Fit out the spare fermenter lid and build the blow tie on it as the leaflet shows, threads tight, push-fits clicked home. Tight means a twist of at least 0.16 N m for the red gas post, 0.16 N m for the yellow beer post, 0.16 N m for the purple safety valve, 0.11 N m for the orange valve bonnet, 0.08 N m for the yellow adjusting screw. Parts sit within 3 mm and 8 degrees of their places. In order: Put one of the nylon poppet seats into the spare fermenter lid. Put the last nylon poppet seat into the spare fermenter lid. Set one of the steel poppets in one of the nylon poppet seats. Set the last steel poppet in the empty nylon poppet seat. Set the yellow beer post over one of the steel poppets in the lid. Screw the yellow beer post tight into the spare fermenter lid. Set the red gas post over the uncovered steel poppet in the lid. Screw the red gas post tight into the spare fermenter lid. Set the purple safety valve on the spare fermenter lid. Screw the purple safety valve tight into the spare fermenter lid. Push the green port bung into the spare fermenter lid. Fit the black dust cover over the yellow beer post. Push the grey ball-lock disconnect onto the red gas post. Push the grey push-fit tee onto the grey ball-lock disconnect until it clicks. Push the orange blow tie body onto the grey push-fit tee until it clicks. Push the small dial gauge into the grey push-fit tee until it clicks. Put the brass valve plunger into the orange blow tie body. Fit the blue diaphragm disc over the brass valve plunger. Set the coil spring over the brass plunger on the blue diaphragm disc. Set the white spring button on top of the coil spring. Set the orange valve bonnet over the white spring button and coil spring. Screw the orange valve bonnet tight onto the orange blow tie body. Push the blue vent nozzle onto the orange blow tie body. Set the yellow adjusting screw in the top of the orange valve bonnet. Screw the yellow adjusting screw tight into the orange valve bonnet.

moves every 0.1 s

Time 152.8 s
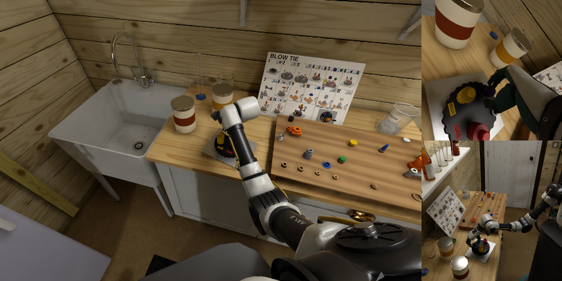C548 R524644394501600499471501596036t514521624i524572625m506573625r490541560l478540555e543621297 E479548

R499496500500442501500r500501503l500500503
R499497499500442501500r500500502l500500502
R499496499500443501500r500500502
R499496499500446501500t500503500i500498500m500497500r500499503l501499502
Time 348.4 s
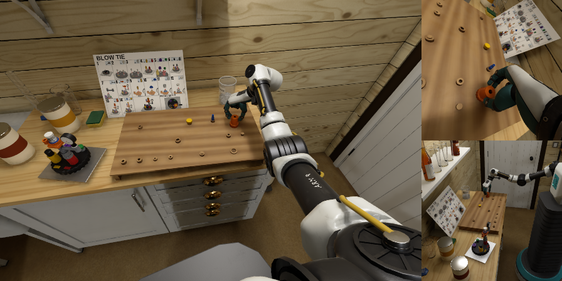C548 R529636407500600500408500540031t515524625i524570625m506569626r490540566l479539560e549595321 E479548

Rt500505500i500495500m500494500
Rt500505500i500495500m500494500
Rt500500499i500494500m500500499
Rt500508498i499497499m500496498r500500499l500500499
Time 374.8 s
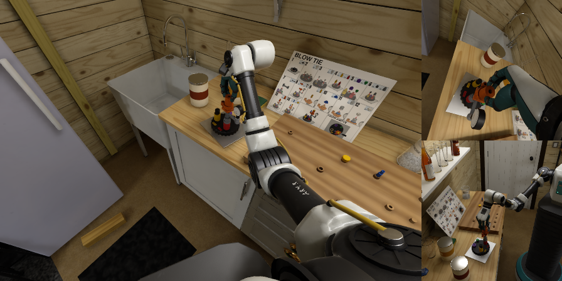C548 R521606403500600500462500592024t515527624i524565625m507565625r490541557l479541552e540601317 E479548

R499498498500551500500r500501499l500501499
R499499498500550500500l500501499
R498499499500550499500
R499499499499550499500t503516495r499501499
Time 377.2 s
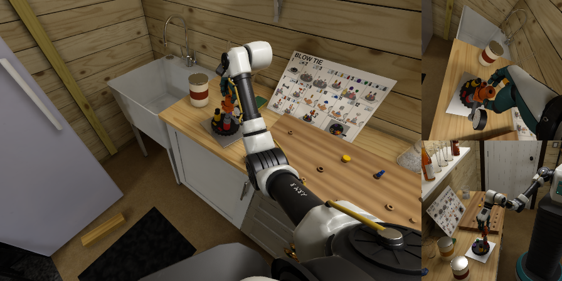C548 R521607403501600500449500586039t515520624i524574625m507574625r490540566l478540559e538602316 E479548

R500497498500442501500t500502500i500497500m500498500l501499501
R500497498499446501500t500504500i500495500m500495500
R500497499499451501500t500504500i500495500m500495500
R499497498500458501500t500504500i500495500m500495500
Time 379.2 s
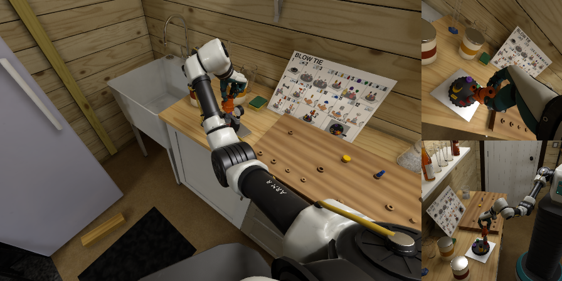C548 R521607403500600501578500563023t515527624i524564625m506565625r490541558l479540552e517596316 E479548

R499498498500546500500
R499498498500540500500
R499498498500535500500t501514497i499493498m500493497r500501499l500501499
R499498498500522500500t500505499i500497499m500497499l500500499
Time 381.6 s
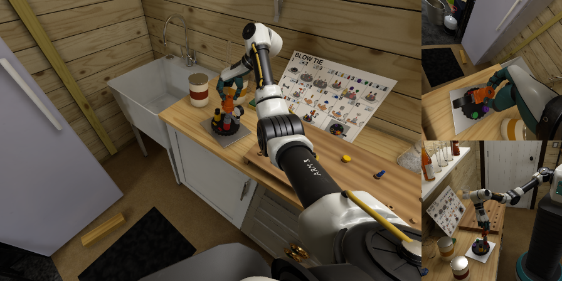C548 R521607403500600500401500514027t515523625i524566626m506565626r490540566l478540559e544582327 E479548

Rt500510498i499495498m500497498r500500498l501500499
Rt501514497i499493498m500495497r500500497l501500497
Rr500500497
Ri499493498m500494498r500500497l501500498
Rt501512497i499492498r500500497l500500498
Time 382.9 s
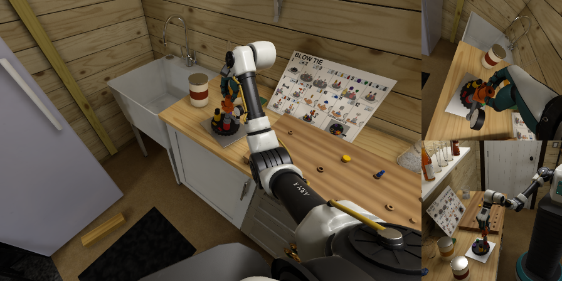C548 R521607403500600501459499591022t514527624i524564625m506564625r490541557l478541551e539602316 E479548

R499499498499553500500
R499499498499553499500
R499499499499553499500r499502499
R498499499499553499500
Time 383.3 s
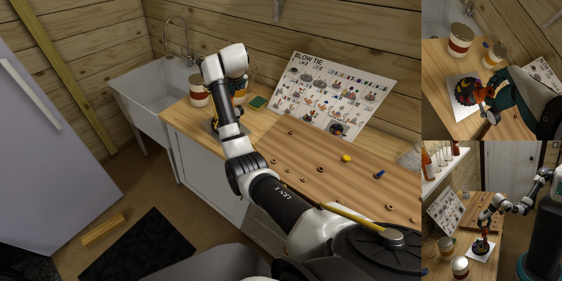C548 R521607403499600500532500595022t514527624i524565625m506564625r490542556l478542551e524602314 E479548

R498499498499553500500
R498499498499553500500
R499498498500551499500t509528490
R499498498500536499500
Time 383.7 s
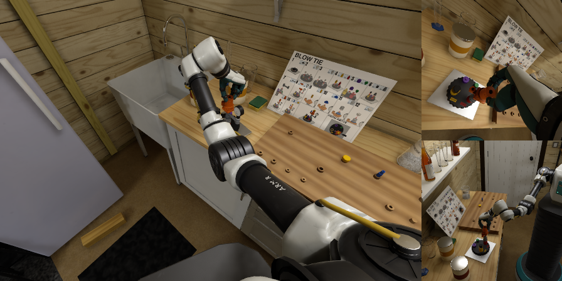C548 R521607403500600500588500548021t508528623i524563625m506565625r490543556l478542551e514590318 E479548

R500498497500518500500t514528490i498486495m499485493
hold
Rt518528490i497487496m499484494
hold
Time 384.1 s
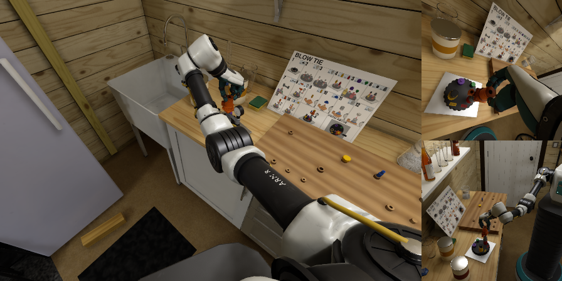C548 R521607403500600501594500535020t507528623i525562625m506564625r490543556l478542551e513586320 E479548

Rt519528490i496486496m500485494
hold
R499498498500499500500t513519495i497491497m500490496
R499498498500496500500t503505499i499498499m499497499
R499498498500494500500t499499500i500501500m499502500
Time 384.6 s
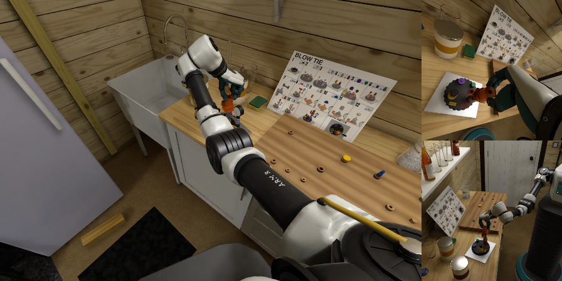C548 R521607403500600501592499539022t507527624i525563625m506565626r490543556l478542551e513587319 E479548

Rt499497500i500503500m499504500
Rt501494500i500507500m500507500r500499501l500500501
Rt505491500i500512499m500510500r500498504l501498503
R499496499t506494501i499510500m500506500l501497504
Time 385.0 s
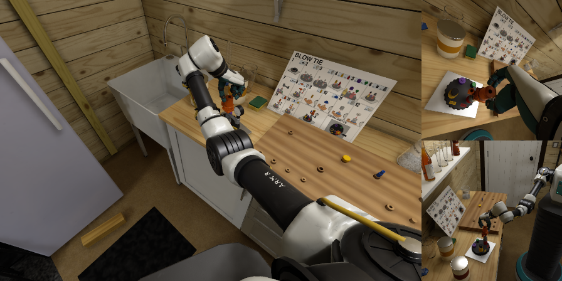C548 R521607403500600501591500541039t510519624i525573625m506574626r490542558l478540553e514588319 E479548

R499488499t505498501i499504500r500499506l500499504
R499479498t504507500i499496500m501495499r500499507l501499506
R499476498m501495500
R499479498t501506500i500495500m500495500
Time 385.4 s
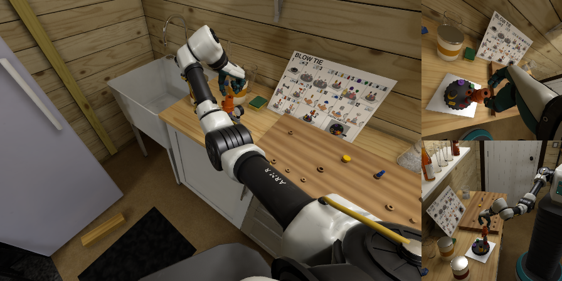C548 R521600403500600501591500541032t515524624i524572625m507571625r490540566l479539559e513585320 E479548

R500487498t500504500i500496500m500495500
Ri500496500
R500498499t501504499i500498499
Rt501500500i500499500
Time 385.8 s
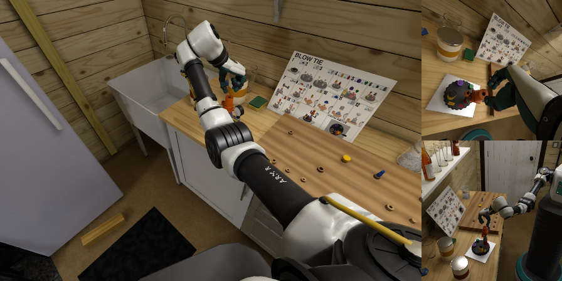C548 R521598403500600500591500541023t515528624i524567625m507566625r490540566l479539560e513583321 E479548

Rt501505499i500498500m500497499l500500499
Rt501513497i499493499m499493498r500500497l500500498 B500499496
Rt499499500i500500501m500501500r500500499l500500499 B500497487
Rr500500501l500500501 B500495475
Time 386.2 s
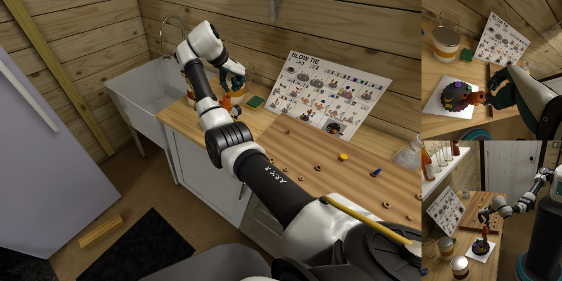C548 R521598403500600501591499541016t515533623i523565625m506564624r490540564l479539558e512583321 E479548

Rt499492502i501503501 B501492463
B501490452
B501487442
B500486435
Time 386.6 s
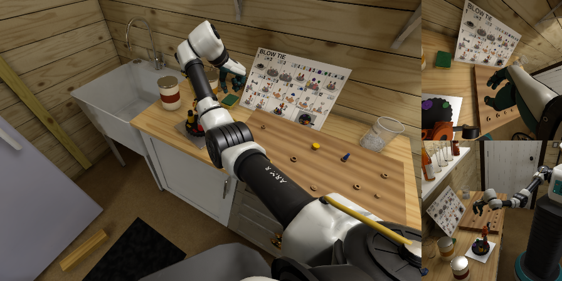C548 R522598403500600501591500540024t515527624i524566626m507566625r490540566l478539560e511583321 E479548

B500484428
B500483423
B500483421
B500483420
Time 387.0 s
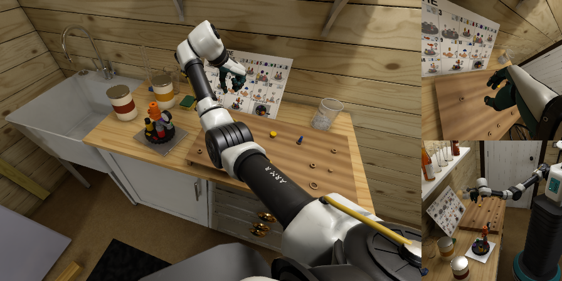C548 R521598403500600500591500541024t515527624i524566626m507566625r490540566l478539560e509583321 E479548

R498498498 B500484422
R498498498500500500500 B501484426
B501485431
B500487438
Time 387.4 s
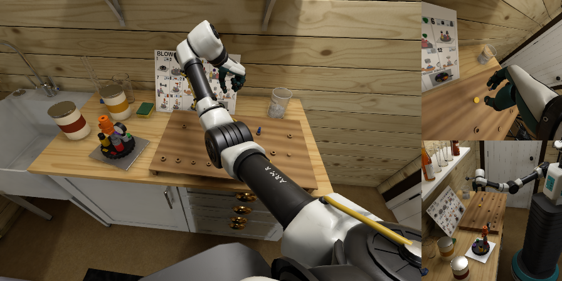C548 R521598403500600500591500541024t515527624i524566626m507566625r490540566l478539560e510583321 E479548

B500489447
R499497497 B500491456
B501493467
B500496480
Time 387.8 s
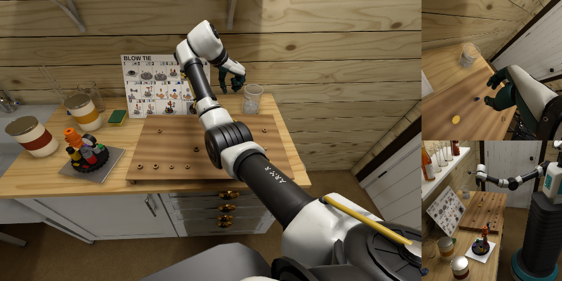C548 R521598403500600500591500541024t515527624i524566626m507566625r490540566l478539560e511583321 E479548

B500498492
hold
hold
hold
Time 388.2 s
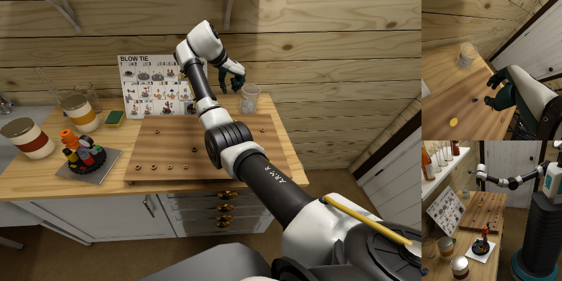C548 R521598403500600500591500541024t515527624i524566626m507566625r490540566l478539560e513583321 E479548

hold
R502510496500498499500
R504524494501496498500
R505540491501493498500
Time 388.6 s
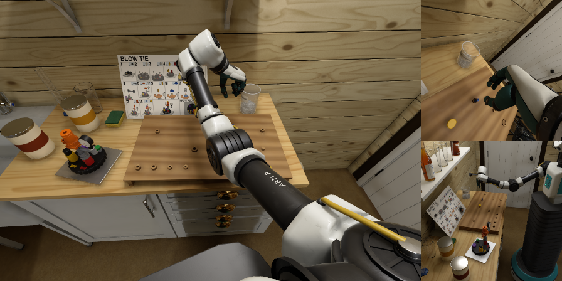C548 R522605402502600501590498544024t515527624i524566626m507566625r490540566l478539560e513588319 E479548

R507550489502491497500
R508555487502491497500
R508552488502491497500
R507543490502492497500
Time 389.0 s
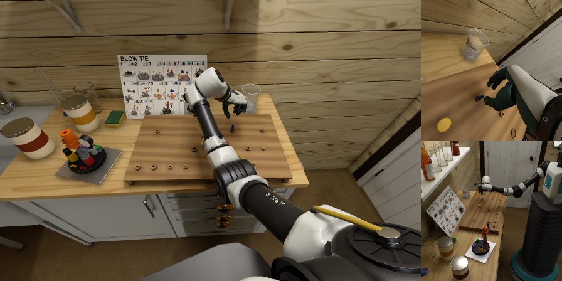C548 R526627398505600504583493555024t515527624i524566626m507566625r490540566l478539560e518605309 E479548

R505532492501494497500
R502516496
R500504498
hold
hold
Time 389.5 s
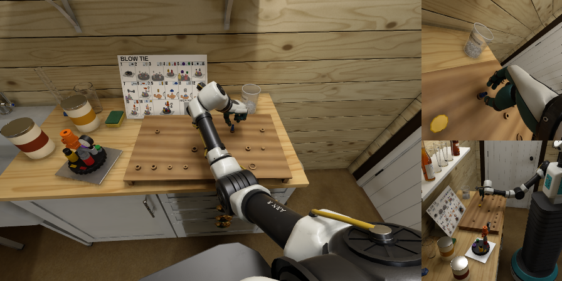C548 R527633397507600505581491558024t515527624i524566626m507566625r490540566l478539560e520610305 E479548

hold
hold
hold
R500498499
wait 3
R499505499
R499513499
R499517499501500500500
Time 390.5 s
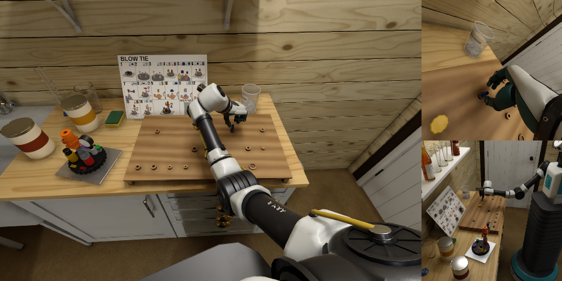C548 R527636397507600504581491558024t515527624i524566626m507566625r490540566l478539560e520611304 E479548

R499515499t500506500i500494500m500496501
R499510499
R500505499t500505500i499493500m500495500
Rt500505500i499493500m500494500
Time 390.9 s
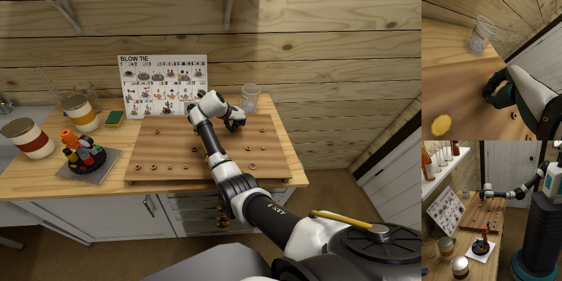C548 R527641397507600505581491558014t515533624i524560626m507562626r490540566l478539560e520612303 E479548

Rt500504500i500493500m500494500
Rt500505500i500493499m500494500
R499498498t500500499i500498499m500494499
Rt501505498i499497499m500498499
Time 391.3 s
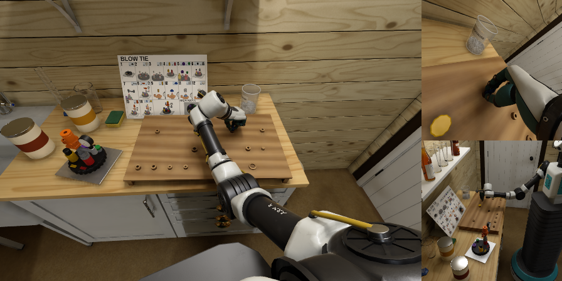C548 R527642397507600506581491558006t515534625i524554626m507556626r490540566l478539560e520612303 E479548

Rt501511497i499496499m499498498r500500498l501501498
Rt501513496i499495498m499497498r500500497
R499497499r500500497l501500497
R500491499i499494498m500494498r500500497l501500497
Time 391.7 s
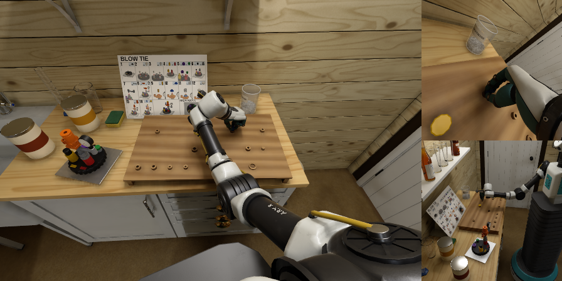C548 R527642397507600505581491558004t515537624i524554626m506557626r490540563l479539557e520612303 E479548

R500482499t501510497m500494497r500500497
R500471499i498494498r500500497l500500498
R499462498t501511497r500500497l500500498
R499454498l500500498
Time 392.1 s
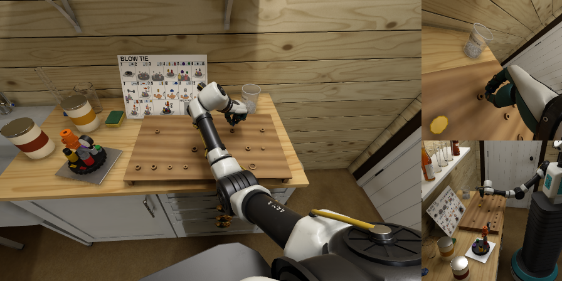C548 R527631397507600506581491558004t515536624i524553626m506556625r490540560l479539554e520610305 E479548

R499451498r500501497l500501498
R500449499t501512496l500501498
R500450499
R500450499
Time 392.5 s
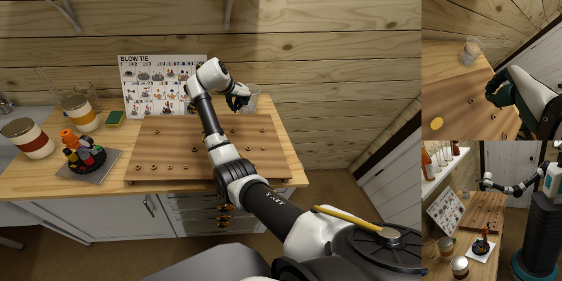C548 R527612397507600506581491558004t515536624i524554626m506557625r490541557l478541552e518603310 E479548

R499451499i499494498r500501499l500501499
R499458498
R499467498
R500481498r499502499
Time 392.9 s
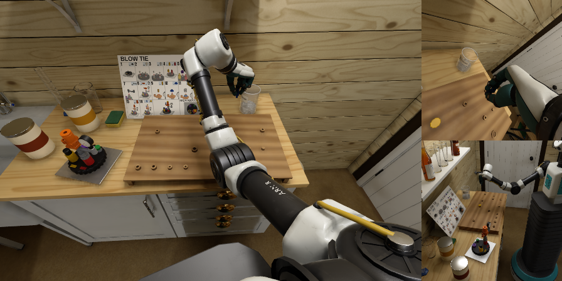C548 R527595397507600506581491558003t515537624i524553626m506557625r490542556l478541551e516595316 E479548

R500492498
hold
hold
hold
B500501503
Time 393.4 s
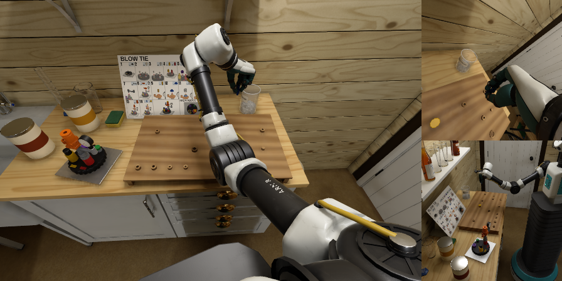C548 R527593397507600506581491558003t515537624i524553626m506557625r490543556l478542551e515594316 E479548

B501504511
B502508523
R497498499500500500500 B503512535
B503517547
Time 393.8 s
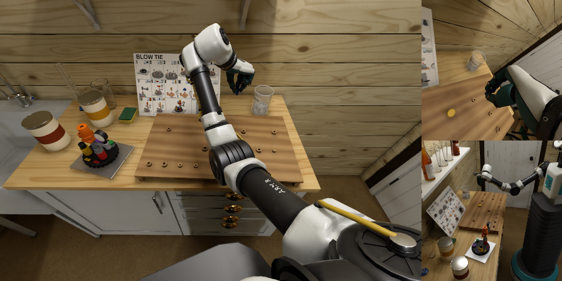C548 R526594397507600505581491558003t515537624i524553626m506557625r490543556l478542551e516594316 E479548

B504520557
B504523565
B505525571
B505527576
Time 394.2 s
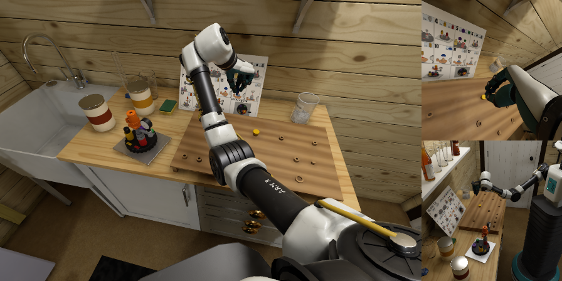C548 R527593397507600505581491558003t515537624i524553626m506557625r490543556l478542551e519594316 E479548

B505528579
B504528580
B504528578
B505527576
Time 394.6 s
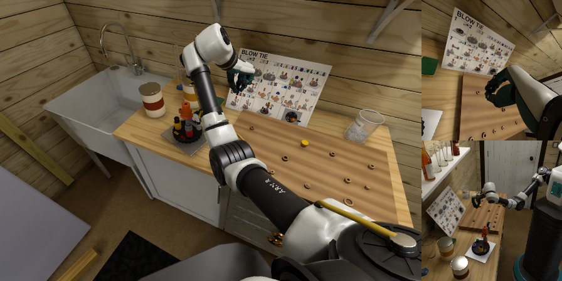C548 R527593397507600505581491558003t515537624i524553626m506557625r490543556l478542551e519594316 E479548

B505524570
B504521562
B503518552
B503515543
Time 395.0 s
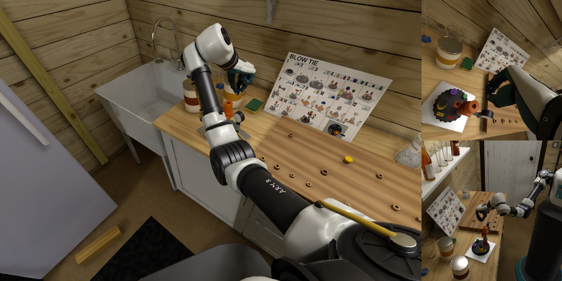C548 R528593397507600505581491558003t515537624i524553626m506557625r490543556l478542551e519594316 E479548

B502511531
B501507519
hold
Ri498493497
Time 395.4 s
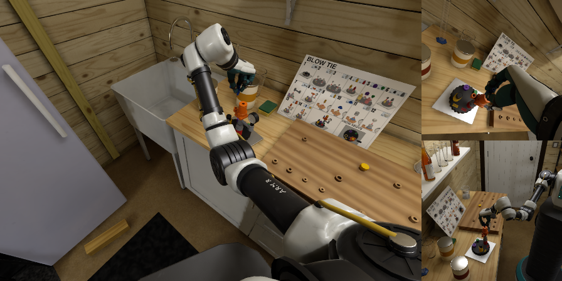C548 R528593397507600505581491558003t515537624i524553626m506557625r490543556l478542551e517594316 E479548

hold
hold
hold
hold
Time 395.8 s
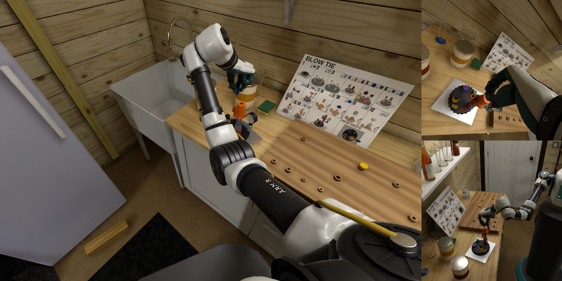C548 R527594397507600505581491558003t515536624i524553625m506557625r490543556l478542551e515594316 E479548

hold
hold
hold
R501505500500497500500
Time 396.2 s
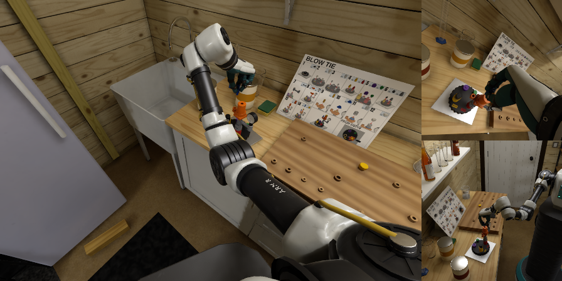C548 R527594397507600505581491558003t515536624i524553625m506557625r490543556l478542551e516594316 E479548

R501513502501494499500
R501522503501491498500
R502525504501490498500
R502523503501490499500
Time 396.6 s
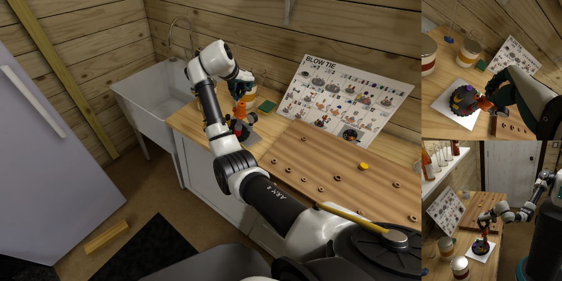C548 R528603399508599507573489568003t515536624i524553625m506557625r490543556l478542551e518600313 E479548

R502516502501493499500
R500507501501496499500
hold
hold
R499498498
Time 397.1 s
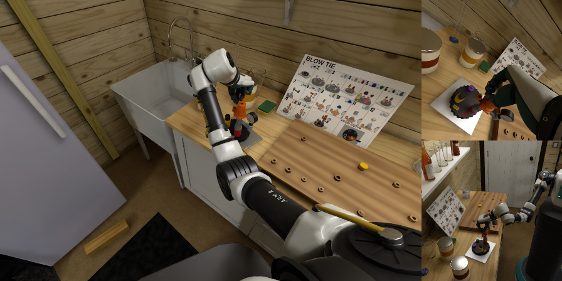C548 R528607400509599509569488572003t515536624i524553625m506557625r490543556l478542551e520603311 E479548

hold
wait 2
R496502499
R493506499499500499500
R493508498
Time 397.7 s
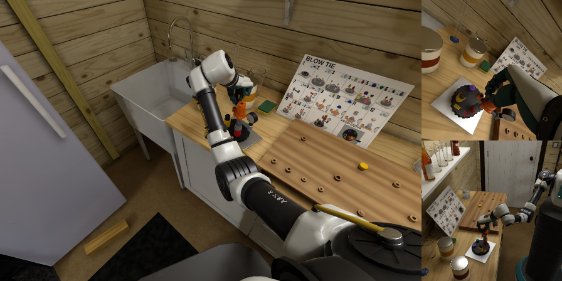C548 R527608400509599508569488572003t515536624i524553625m506557625r490543556l478542551e519604311 E479548

R496506498
R499504498
R500502499
R500501499
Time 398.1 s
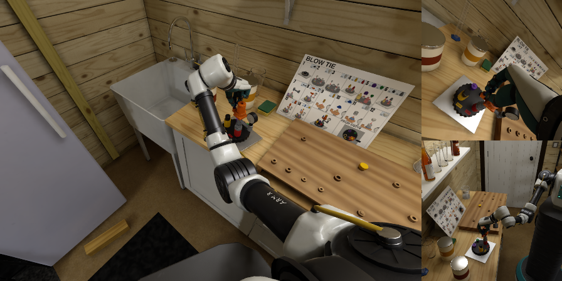C548 R526611400509599508569488572003t515536624i524553625m506557625r490543556l478542551e519605310 E479548

R500502499
R500502498
R500502498
hold
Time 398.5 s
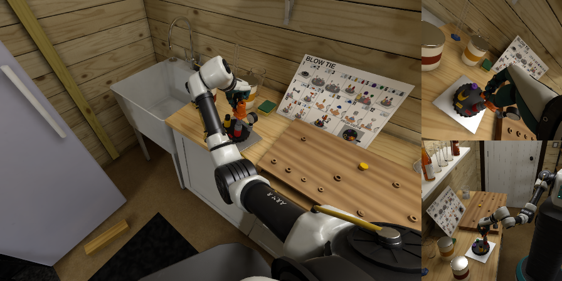C548 R527612400509599508569488572003t515537624i524553625m506557625r490543556l478542551e519605309 E479548

hold
hold
R499501499t503518493i497492496m500492496r500500501
R499502498t503521492i497490496m500490496
